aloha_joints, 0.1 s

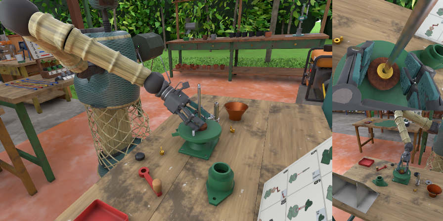R joints 130 39 34 114 -148 -33 -78, 865 -193 116, 80 18 -57, 22 -98 0, 57. Torso joints 503. Base. Camera 1207 -729 453, -63 66 -41, 74 66 -8
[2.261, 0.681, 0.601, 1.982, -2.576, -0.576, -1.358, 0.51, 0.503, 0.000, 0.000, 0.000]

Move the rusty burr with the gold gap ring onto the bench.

[2.271, 0.679, 0.598, 1.983, -2.567, -0.571, -1.360, 0.42, 0.504, 0.000, 0.000, 0.000]
